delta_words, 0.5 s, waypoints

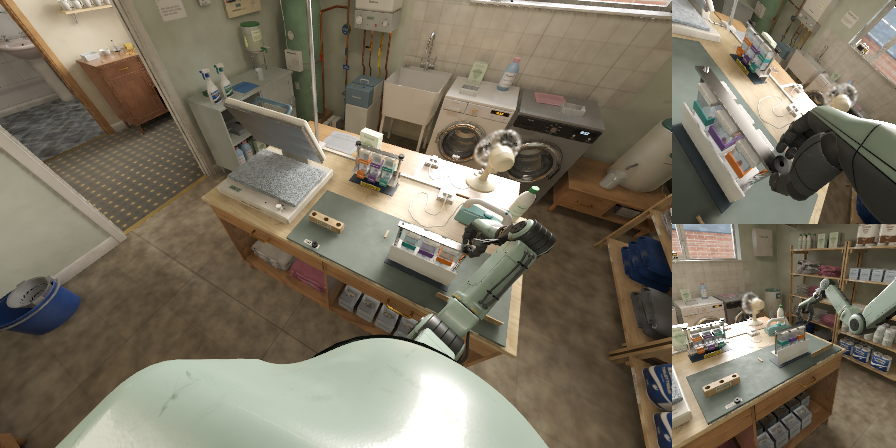R 470 688 457, 1 100 0, 16 -1 99, 34, tips 19 30 149, 30 82 150, 8 82 149, -14 48 79. Base. Camera 944, 0 78 63, 100 0 0

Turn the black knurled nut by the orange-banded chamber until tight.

R down 1 near 1 ccw 40 tipleft 1 close 1t500500500i500500499m500501500r500500500 B500500500
